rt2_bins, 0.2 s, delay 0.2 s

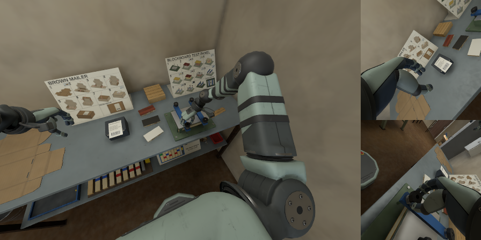R 484 -227 117, 0 0 -100, 6 100 0, 25, tips 13 20 104, 20 59 105, 5 56 105, -8 36 47. L 484 242 349, 1 0 -100, -99 17 -1, 36, tips 12 -15 104, 20 -63 105, 6 -63 105, -8 -34 55. Base. Head -23 53. Camera 123 -29 695, 56 -24 -80, -39 -92 0

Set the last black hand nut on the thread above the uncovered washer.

0 128 128 126 127 127 87 224 128 128 128 128 128 128 128 128 128 128 128 128 128 128 128 128 128 128 143 128 128 128 128 128 128 128 128 128 128 128 128 128 128 128 128 128
